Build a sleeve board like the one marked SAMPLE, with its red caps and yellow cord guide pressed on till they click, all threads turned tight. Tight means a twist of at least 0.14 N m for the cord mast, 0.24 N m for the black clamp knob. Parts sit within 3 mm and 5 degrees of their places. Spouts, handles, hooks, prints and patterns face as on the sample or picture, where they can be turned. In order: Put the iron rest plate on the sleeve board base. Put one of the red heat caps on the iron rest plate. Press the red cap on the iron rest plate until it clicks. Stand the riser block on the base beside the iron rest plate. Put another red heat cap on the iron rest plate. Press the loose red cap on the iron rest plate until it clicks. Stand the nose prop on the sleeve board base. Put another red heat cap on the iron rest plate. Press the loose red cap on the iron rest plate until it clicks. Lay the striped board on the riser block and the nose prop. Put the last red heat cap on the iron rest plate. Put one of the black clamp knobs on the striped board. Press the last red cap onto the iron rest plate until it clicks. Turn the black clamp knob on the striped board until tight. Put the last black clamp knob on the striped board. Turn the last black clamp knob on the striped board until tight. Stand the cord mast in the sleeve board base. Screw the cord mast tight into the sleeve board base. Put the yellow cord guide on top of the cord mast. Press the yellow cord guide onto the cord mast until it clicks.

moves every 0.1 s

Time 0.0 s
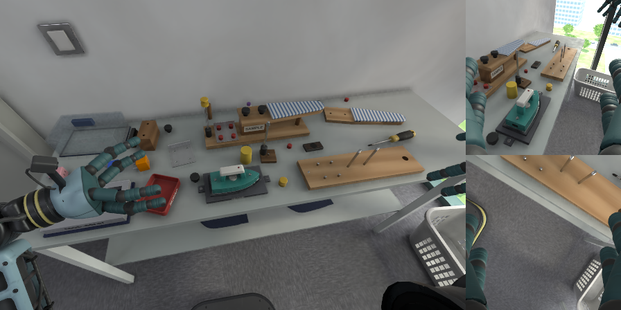C551 R609579311483590540575486565112t519434631i519566631m481566631r481434631e620577229 L459577304585507552552495415112t519566631i519434631m481434631r481566631e434620219 E492551

R499499499 L499500499
R499497499 L499497499
R499490499e500491500 L499490499e500491500
R499481499e500482500 L499481499e500482500
R499472499e500474501 L499473499e499474501
R499468499e501472502 L499469499e498473503
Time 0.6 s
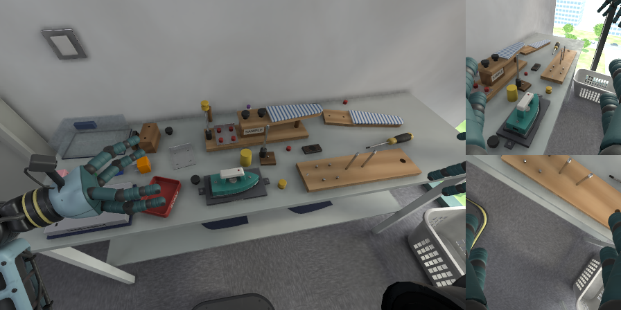C551 R609579311483590540575486565112t519434631i519566631m481566631r481434631e620576229 L459576304585507552552495415112t519566631i519434631m481434631r481566631e434620220 E492551

R499469499e501472502 L499470499e498474502
R499472499e501473501 L499472499e499474501
R499477499e499476498 L499478499e502474497
R499485499e498481496 L499486499e504479495
L499494499
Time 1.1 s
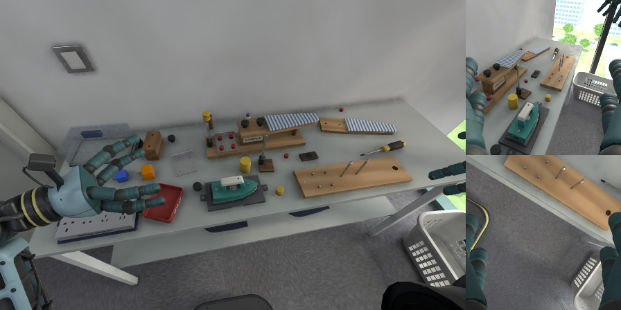C551 R609579311483590540575486565112t519434631i519566631m481566631r481434631e620576229 L460576304585507552552495415112t519566631i519434631m481434631r481566631e434620220 E492551

hold
hold
hold
hold
hold
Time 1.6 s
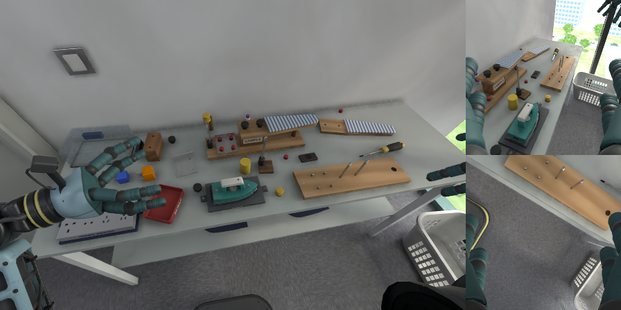C551 R609579311483590540575486565112t519434631i519566631m481566631r481434631e620576229 L460577304585507552552495415112t519566631i519434631m481434631r481566631e434620219 E492551

L499499499500500499500
L498498499498500497500
L498496500495499494500e498499498
L497494501491498490500e496499496
L496491501487497485500e494499494
L495488501483497480500e494499493
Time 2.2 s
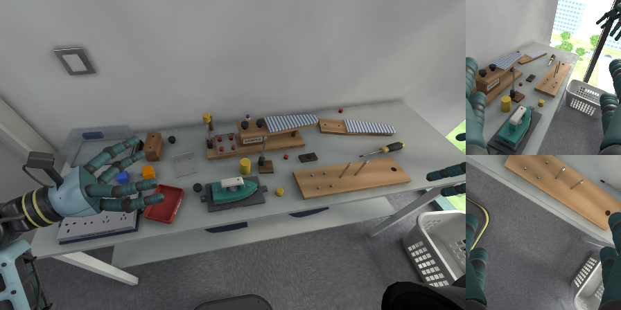C551 R609579311483590540575486565112t519434631i519566631m481566631r481434631e620576229 L459575305585503553552481417112t519566631i519434631m481434631r481566631e433619218 E492551

L493486502479497475500e493498491
L491484502475497470500e493496490
L489482503472498466500e491496488
L487480504468499461500e490496487
L484479505465501456500e489495486
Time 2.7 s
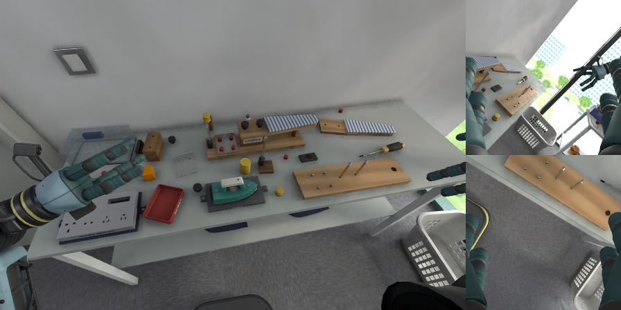C551 R609579311483590540575486565112t519434631i519566631m481566631r481434631e620576229 L455568306581486558535432436112t519566631i519434631m481434631r481566631e429618214 E492551

L480479505462503451500e489494485
L477479506460505447500e488493484
L473480507459507443500e487492484
L469482509458510438500e486491484
L465485510458512434500e486491483
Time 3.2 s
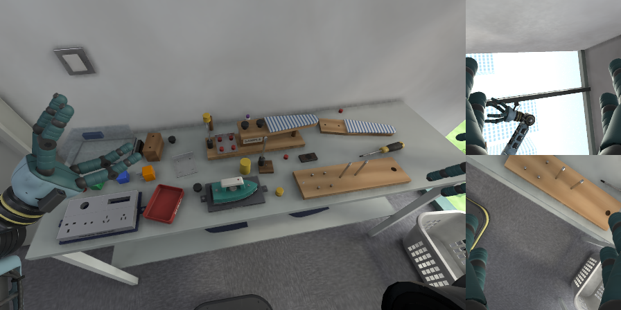C551 R609579311483590540575486565112t519434631i519566631m481566631r481434631e620577229 L446559309567466566470406483112t519566631i519434631m481434631r481566631e423615207 E492551

L462489511458514431500e486490484
L459493512459516428500e486489484
L457498513461517425500e486487484
L455504513464517422500e485487485
L454510513467516421500e485487485
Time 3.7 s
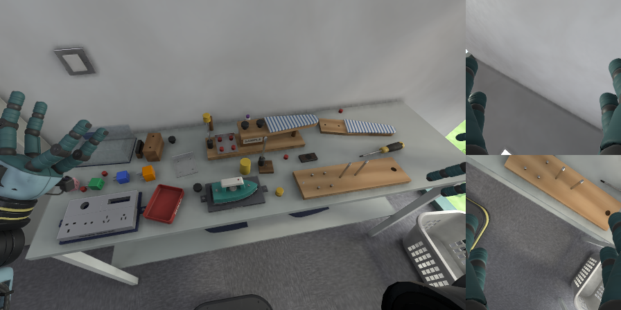C551 R609579311483590540575486565112t519434631i519566631m481566631r481434631e620577229 L427555315535454581409502541112t519566631i519434631m481434631r481566631e416610201 E492551

L453516513470515420500e485487486
L454522512474513420500e486486488
L456528510477510420500
L459533508480507421500e487486489
L462536505483504424500e487486490
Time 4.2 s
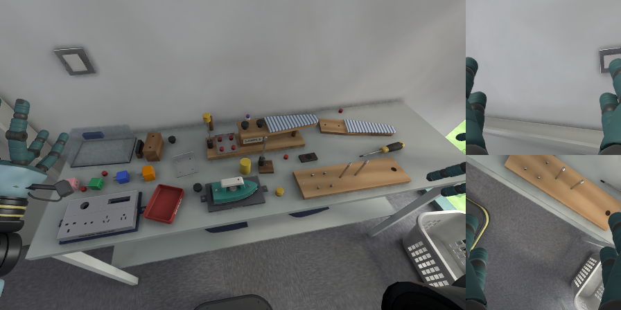C551 R609579311483590540575486565112t519434631i519566631m481566631r481434631e620576229 L407565321501467594484593533112t519566631i519434631m481434631r481566631e409603195 E492551

L464538502486500427500e487486492
L468539500489497431500e487486493
L471540498491494435500e488487494
L476539495493492441500e489488495
L479537493494490447500e490489496
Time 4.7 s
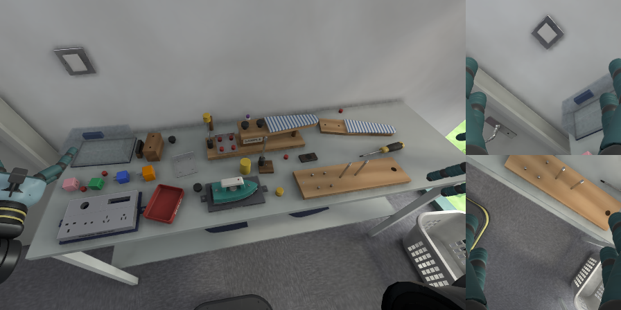C551 R609579311483590540575486565112t519434631i519566631m481566631r481434631e620576229 L393583321477495597573565520112t519566631i519434631m481434631r481566631e404598192 E492551

L483534492495489453500e491490497
L486530492496489459500e492490498
L489526492497489465500e493492498
L491522492498490472500e494493499
L493517493498492478500e495495499
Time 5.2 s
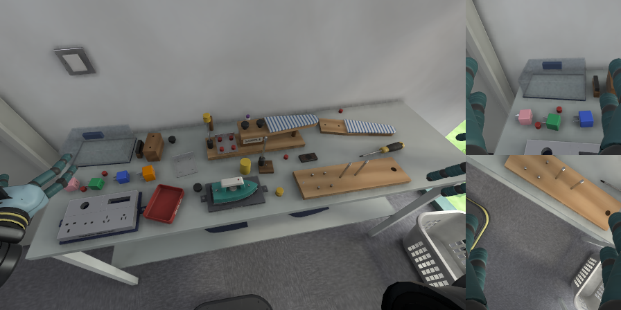C551 R609579311483590540575486565112t519434631i519566631m481566631r481434631e620576229 L386596318466518592594513532112t519566631i519434631m481434631r481566631e401594191 E492551

L495512495498494485500e496496500
L497507497499496491500e497497500
Le499499500
hold
hold
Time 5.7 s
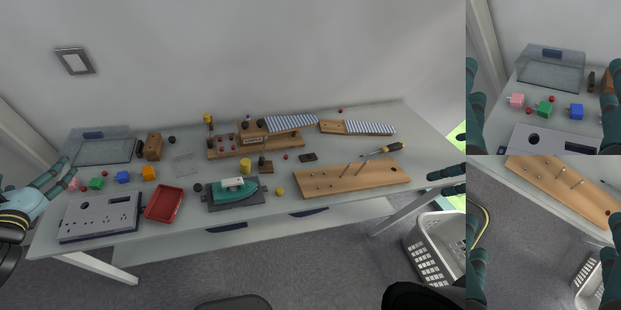C551 R609579311483590540575486565112t519434631i519566631m481566631r481434631e620577229 L385600316464524590593500538112t519566631i519434631m481434631r481566631e400593191 E492551

hold
B502498496
B508492484
B516484468
B523476453
B529469441
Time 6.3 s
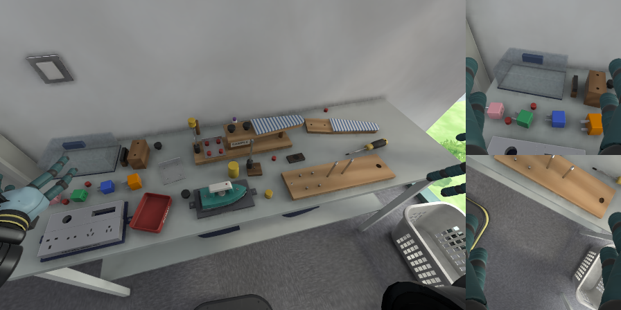C551 R610579311483590540575485565112t519434631i519566631m481566631r481434631e621577230 L385600317464524590593500537112t519566631i519434631m481434631r481566631e401593192 E492551

B533464431
B535461426
L501500499 B535461425
B533463429
B530467436
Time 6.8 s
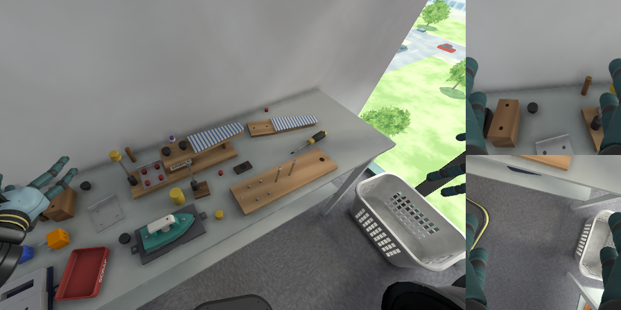C551 R609579311483590540575486565112t519434631i519566631m481566631r481434631e622576227 L385600316464524590593500538112t519566631i519434631m481434631r481566631e401593195 E492551

B526472446
B520479459
B512487475
hold
hold
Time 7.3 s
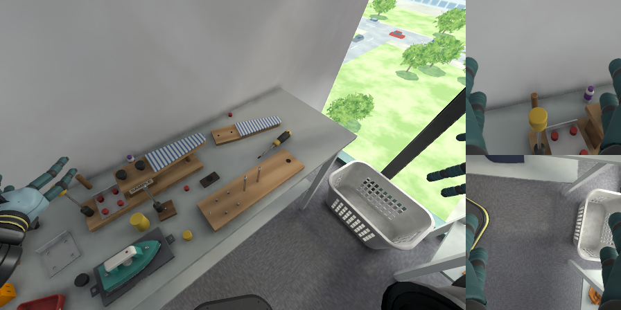C551 R609580310482590540575486565112t519434631i519566631m481566631r481434631e619577227 L384600316463524590593501538112t519566631i519434631m481434631r481566631e399593189 E492551

hold
hold
hold
hold
hold
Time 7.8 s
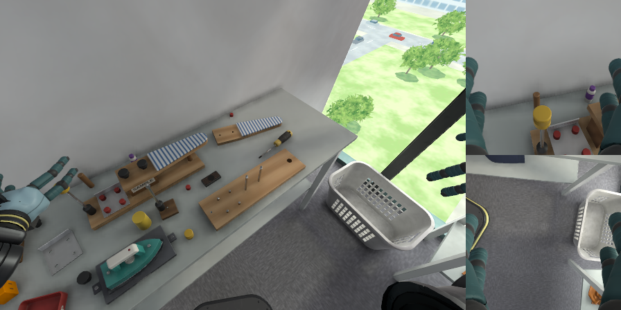C551 R609579311483590540575486565112t519434631i519566631m481566631r481434631e620576229 L385600316464524590593500538112t519566631i519434631m481434631r481566631e400593191 E492551

hold
hold
Rt500508500i500492500m500492500r500508500 L499496499498500500500t500492500i500508500m500508500r500492500
Rt500512500i500488500m500488500r500512500 L499490500496501501500t500488500i500512500m500512500r500488500
Rt500511500 L499482500490502503500t500488500i500512500m500512500r500488500
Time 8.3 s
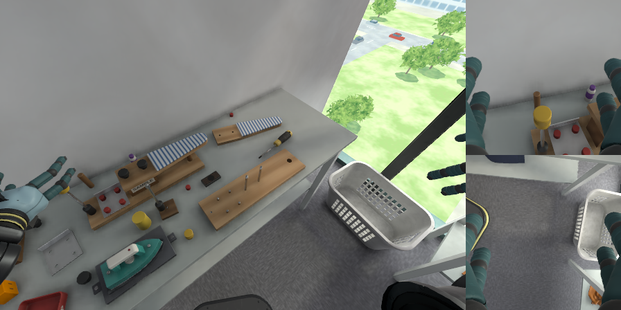C551 R609579311483590540575486565108t519438632i519562632m481562632r481438632e620577229 L385600316464525590593501538109t519562631i519437631m481437631r481563631e398591191 E492551

Rt500511499i500489499m500489499r500511499 L499477500485503505500t500489500i500511500m500511500r500489500e466467513
Rt500511500i500489500m500489500r500511500 L499477500479505507500t500489500i500511500m500511500r500489500e465466518
Rt500511500i500489500m500489500r500511500 L499482499477507508500t500489500i500511500m500511500r500489500
Rt500512500i500488500m500488500r500512500 L498487499475508507500t500489500i500511500m500511500r500489500e475475522
Rt500512500i500489500m500489500r500511500 L498492499475509507500t500489500i500511500m500511500r500489500e478478523
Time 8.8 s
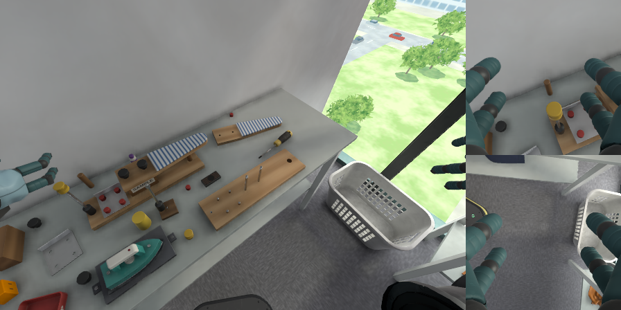C551 R609579311483590540575486565071t519458631i519544631m481544631r481456631e620577229 L384591316467547582594520527071t519543631i519456631m481456631r481544631e385578198 E492551

Rt500512500i500489500m500489500r500511500 L496494498476510506500t500489500i500511500m500511500r500489500
Rt500512500i500488500m500488500r500512500 L496496497476511505500t500488500i500511500m500511500r500489500
Rt500512500i500488500m500488500r500512500 L494497496476511504500t500488500i500512500m500512500r500488500
Rt500505500i500488500m500488500r500512500 L494498496476512504500t500488500i500512500m500512500r500488500
Rt500505500i500494500m500494500r500505500 L493498496477513504500t500487500i500513500m500513500r500487500
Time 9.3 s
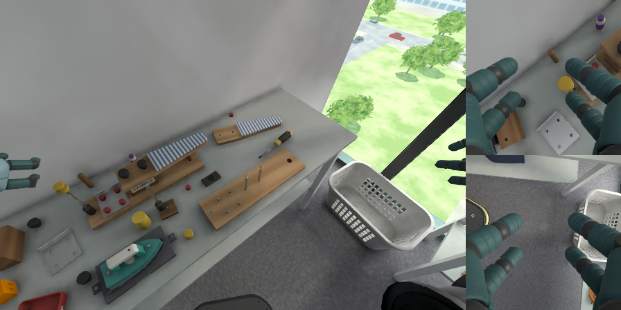C551 R609579311483590540575486565037t519475631i519528631m481528631r481472631e620576229 L383590315474572564594533501038t519525631i519471632m481471632r481529632e378568207 E492551

Rt500503500i500494500m500494500r500506500 L492499495477514503500t500494500i500513500m500513500r500487500
Rt500508498i500491497m500491497r500509497 L491498494478514502500t500494499i500506499m500506499r500494499
Rt500502500i500497500m500497500r500503500 L490498493478515501500i500506499m500507499r500494499
Ri500499500m500499500r500501500 L488499491478515500500t500493498i500508497m500508497r500492497
L487499490479516499500t500498500i500503500m500503500r500497500
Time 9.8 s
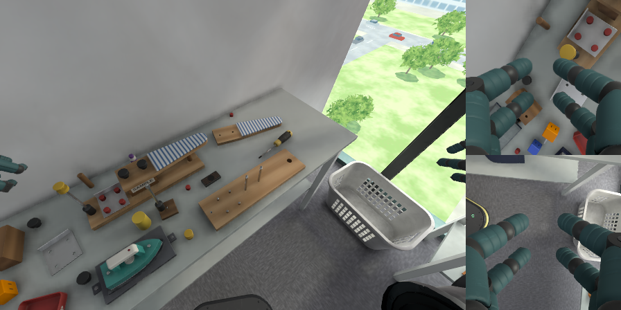C551 R609579311483590540575486565026t519479631i519521631m481521631r481479631e620576229 L379590311484590541590530469015t519515630i519484631m481484631r481516631e374559216 E492551

L486499488479516498500t500494498i500510497m500510497r500490497
L485499486479517498500t500502501i500498501m500498501r500502501
L484499483480517497500i500498501m500498501r500502501
L482500479480517496500
L478504473482516496500i500498501r500502501
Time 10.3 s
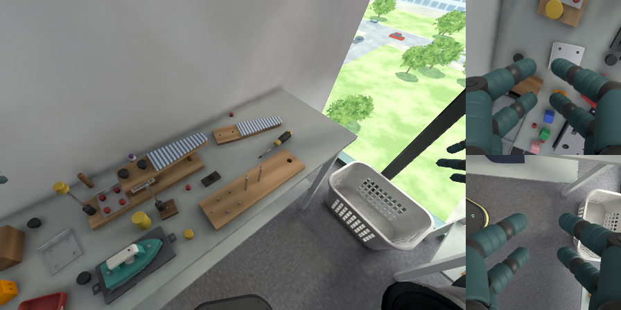C551 R609579311483590540575486565027t519478631i519521631m481521631r481478631e620576229 L372590305495599514579513440013t519515631i519486631m481486631r481514631e373552222 E492551

L475510467485514496500
L475525465490509497500
L477540468
L482553476e504520479
L488560485e504515484
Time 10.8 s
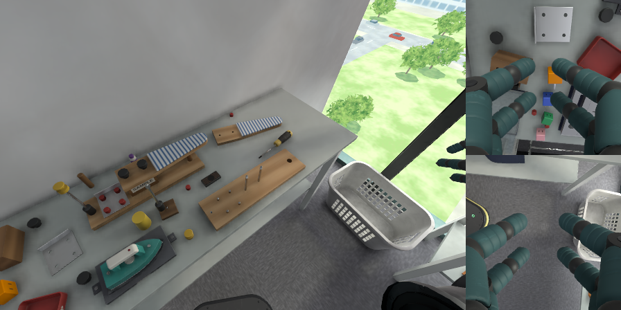C551 R609579311483590540575486565027t519478631i519521631m481521631r481478631e620576229 L363600292501600500571500429014t519515631i519485631m481485631r481515631e374559217 E492551

L493563493e503511491
L496564499
L499564504
L501564507
L502562511
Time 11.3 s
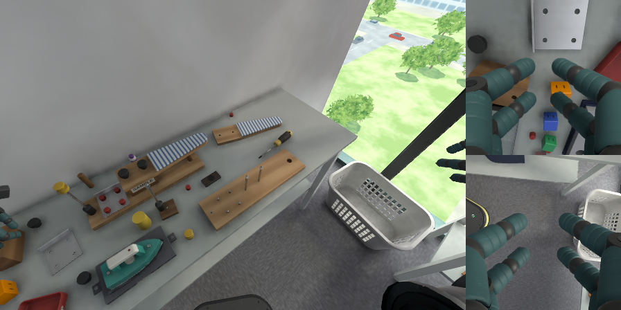C551 R609579311483590540575486565027t519478631i519521631m481521631r481478631e620577229 L361631291501600499571499430014t519515631i519485631m481485631r481515631e374559218 E492551

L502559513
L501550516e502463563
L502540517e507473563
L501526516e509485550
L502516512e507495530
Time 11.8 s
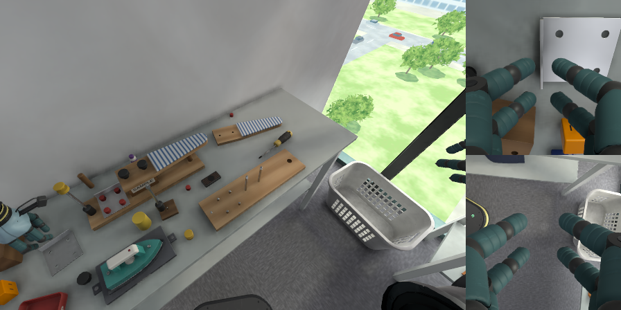C551 R609580311483590540575486565027t519478631i519521631m481521631r481478631e620577228 L361652297500600499571499429014t519515631i519485631m481485631r481515631e374546242 E492551

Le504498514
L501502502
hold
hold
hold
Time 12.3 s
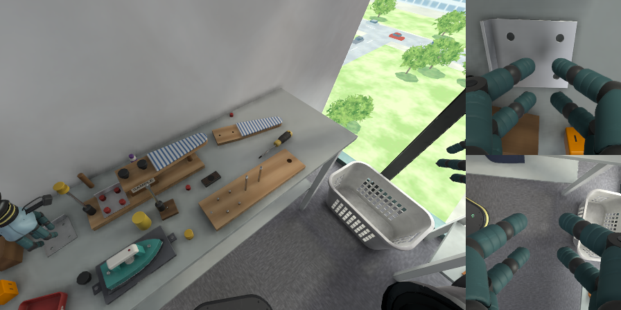C551 R609579311483590540575486565027t519478631i519521631m481521631r481478631e620577229 L362654299500600500571500430014t519515631i519485631m481485631r481515631e375546246 E492551

L500494501
L499487502
L497472504
L495459506
L494446508
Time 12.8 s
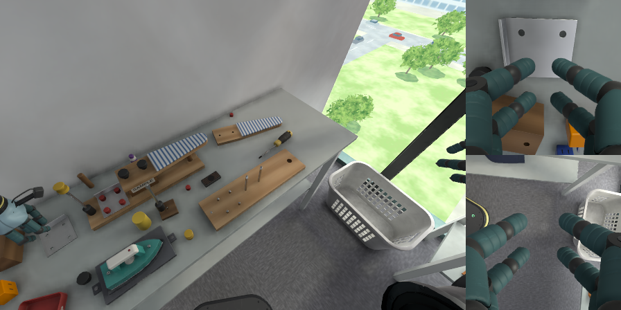C551 R609579311483590540575486565027t519478631i519521631m481521631r481478631e620577228 L360644301500600500571500430014t519515631i519485631m481485631r481515631e375543242 E492551

L493437509
L493433509
L494431508
L495430507
L497430505e504480492
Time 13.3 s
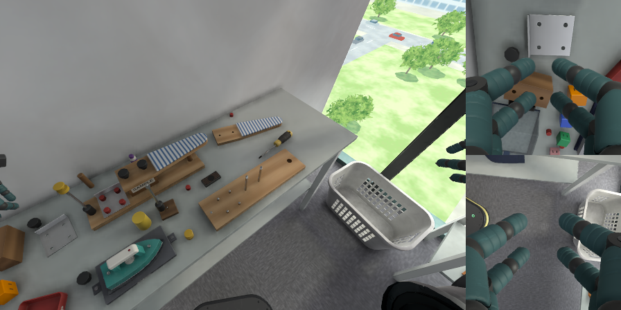C551 R609579311483590540575486565027t519478631i519521631m481521631r481478631e620576229 L357615305500600501571500430014t519515631i519485631m481485631r481515631e374538234 E492551

L500430502e504481493
L504433497e504482490
L513451485e500497478
L523476473e497510468
L528510468e498512466
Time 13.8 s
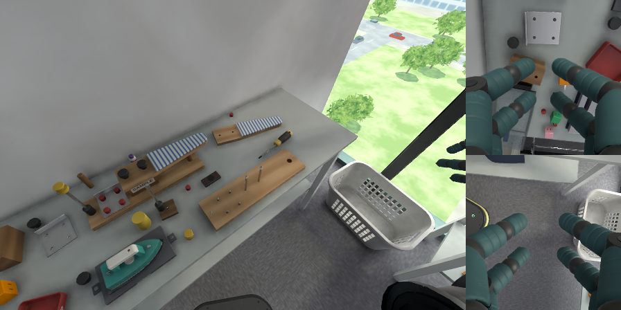C551 R609579311483590540575486565027t519478631i519521631m481521631r481478631e620577228 L362594300500600501571501430014t519515631i519485631m481485631r481515631e375535226 E492551

L527535469e502499473
L522546473e504491482
L517544478
L512532485
L507520491
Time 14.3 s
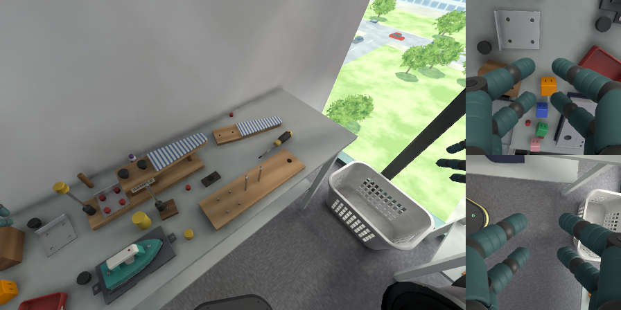C551 R609579311483590540575486565027t519478631i519521631m481521631r481478631e620576229 L370611291500600500571500430014t519515631i519485631m481485631r481515631e376533218 E492551

L504510495
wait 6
L500499499
hold
hold
L499499500
L495499505501502501500
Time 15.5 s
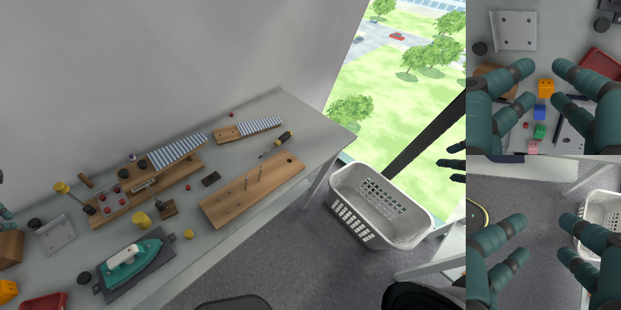C551 R609579311483590540575486565027t519478631i519521631m481521631r481478631e620577229 L371612291500600500571500430014t519515631i519485631m481485631r481515631e376533218 E492551

L488498515503504503500e495518504
L479497526505506505500e492533509
L471496535506506506500e491548513
L466498538506505506500
L464503536505502505500
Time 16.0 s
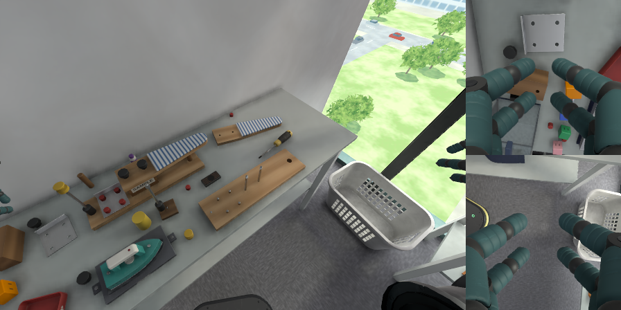C551 R609579311483590540575486565027t519478631i519521631m481521631r481478631e620576229 L361611302495600506565508425014t519515631i519485631m481485631r481515631e373548223 E492551

L467511530502499503500
L475519521499496500500e511563534
L485525513496495497500e516556534
L495527506494496495500e518547530
L502525502494497495500e516534524
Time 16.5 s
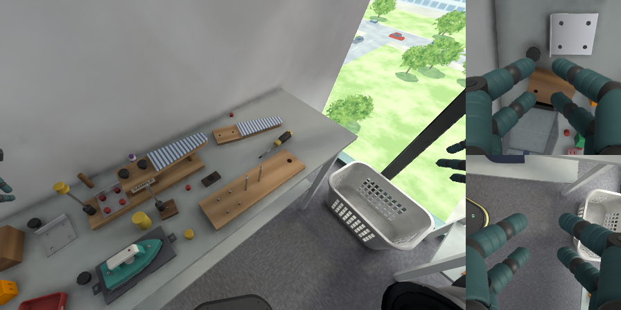C551 R609579311483590540575486565027t519478631i519521631m481521631r481478631e620577228 L351618311496600505568507427014t519515631i519485631m481485631r481515631e377574237 E492551

L504517500495498497500e511521516
L503509499e506511508
hold
L500500499500500500500
hold
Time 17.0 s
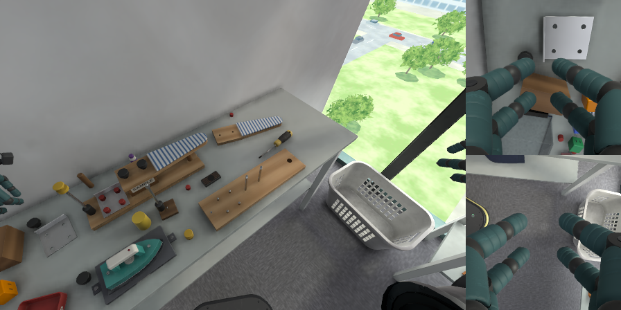C551 R609579311483590540575486565027t519478631i519521631m481521631r481478631e620576229 L352623311500600500570500428014t519515631i519485631m481485631r481515631e380580241 E492551

hold
L501504499
L501509498
L501522498
L500535499
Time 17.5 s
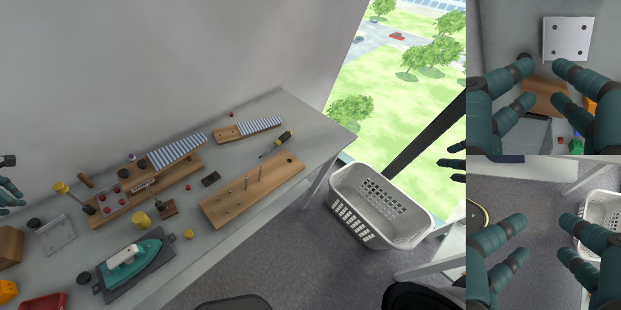C551 R609579311483590540575486565027t519478631i519521631m481521631r481478631e620576229 L352626311500600500570500428014t519515631i519485631m481485631r481515631e380581240 E492551

L500549499
L500556499
L501553499
L501544499
L500530499
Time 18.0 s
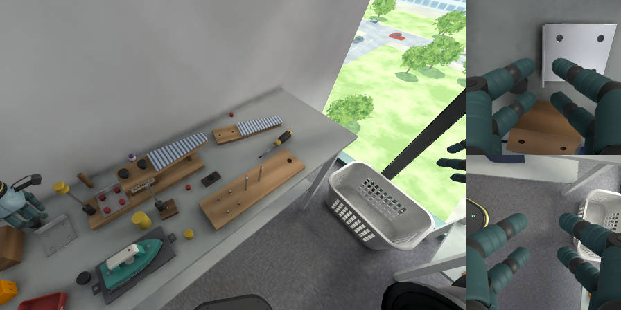C551 R609579311483590540575486565027t519478631i519521631m481521631r481478631e620576229 L352648311501600500570499428014t519515631i519485631m481485631r481515631e384587242 E492551

L500519499
L500509499
hold
hold
hold
L500503499
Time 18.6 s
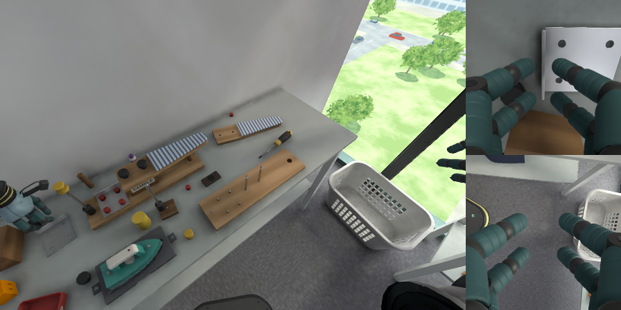C551 R609579311483590540575486565027t519478631i519521631m481521631r481478631e620576229 L352653311500600500570500428014t519515631i519485631m481485631r481515631e386589243 E492551

L501508499
L501515499
L501518499
L500517500
L500513499t500495500i500505500m500505500r500495500
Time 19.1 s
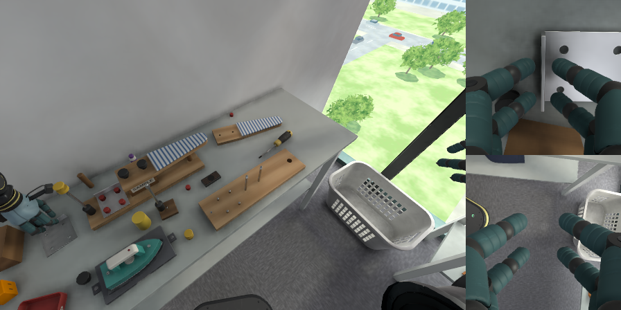C551 R609579311483590540575486565027t519478631i519521631m481521631r481478631e620576229 L353659311500600500570500428014t519515631i519485631m481485631r481515631e387591244 E492551

L500508499
Lt500495500i500505500r500495500
Lt500495500i500505500m500505500r500495500
L500500499t500495500i500505500m500505500r500495500
Lt500495500i500505500m500505500r500495500
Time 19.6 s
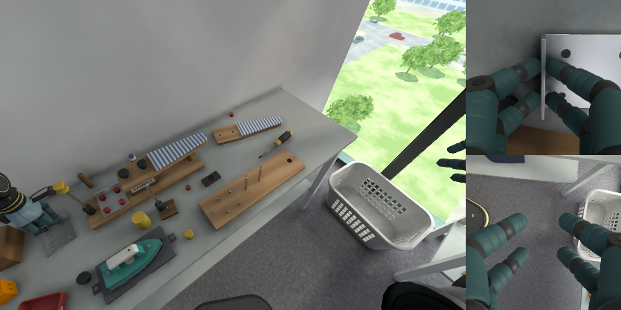C551 R609579311483590540575486565027t519478631i519521631m481521631r481478631e620576229 L353661311500600500570500428002t519509631i519491631m481490631r481509631e388591245 E492551

Lt500495498i500508497m500508497r500493497
Lt500484491i500525486m500524486r500476486
Lt500475483i500537471m500537472r500463472
Lt500472480i500540465m500540466r500461466
Lt500474481i500540466m500539467r500461467
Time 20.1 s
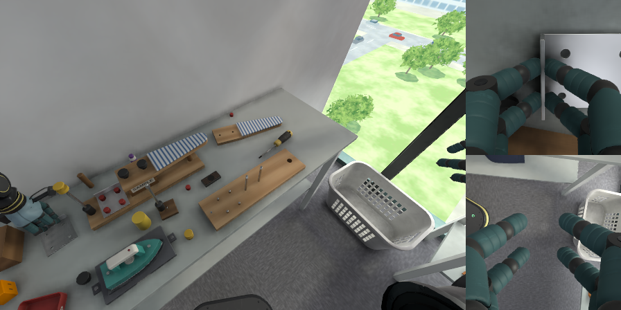C551 R609579311483590540575486565027t519478631i519521631m481521631r481478631e620576229 L353662311500600500570500428000t519506630i519493631m481493631r481506630e388591245 E492551

L500496499
L500492499t500474482r500462468
L500485499
L501477499
L501464499
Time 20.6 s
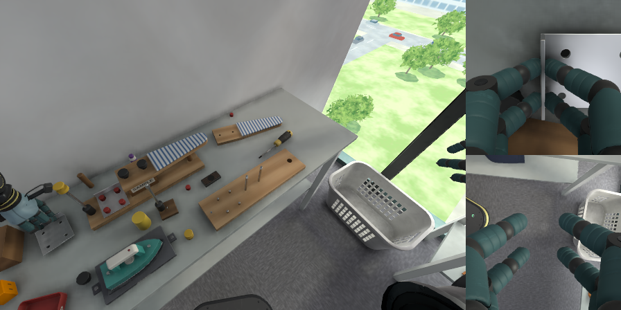C551 R609579311483590540575486565027t519478631i519521631m481521631r481478631e620576228 L353657311500600500570500428000t519506630i519493631m481493631r481506630e387590243 E492551

L502452499500501500500
L503441500
L505436500
L507433501
L509432501499501499500
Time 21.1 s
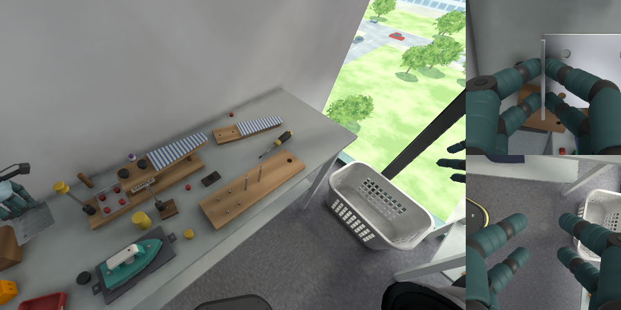C551 R609579311483590540575486565027t519478631i519521631m481521631r481478631e620576229 L354633311499600500569501428000t519506630i519493631m481493631r481506630e382584240 E492551

L513431502e491478505
L517432502e490473505
L522435504500501499500e489468505
L528438505e490467507
L537444506500501499500e493471509
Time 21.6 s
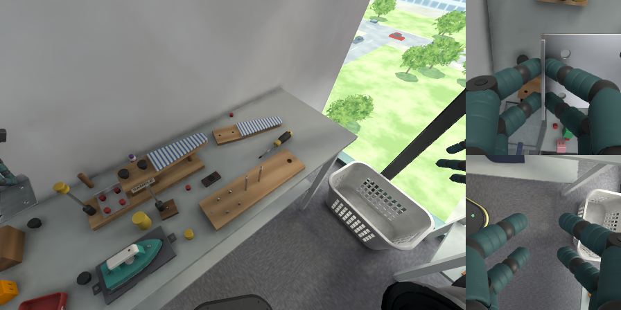C551 R609579311483590540575486565027t519478631i519521631m481521631r481478631e620577228 L362605313500600500568500426000t519506630i519493631m481493631r481506630e377572241 E492551

L545450508499501499500e496474512
L552459509e500481517
L558467511499501499500e502483519
L563476512500501499500e504486521
L565482513500502499500e507488526
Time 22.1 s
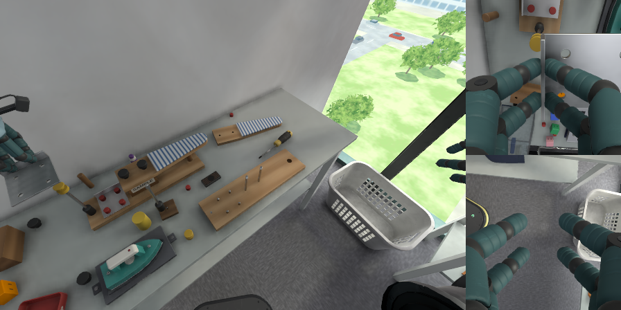C551 R609579311483590540575486565027t519478631i519521631m481521631r481478631e620577228 L387588318499600499567500425000t519506630i519493631m481493631r481506630e377563248 E492551

L567488513e510492529
L567492513e513494532
L568495513500501498500e514490532
L568497514t500475483e516485533
L568498513500502499500e518483533
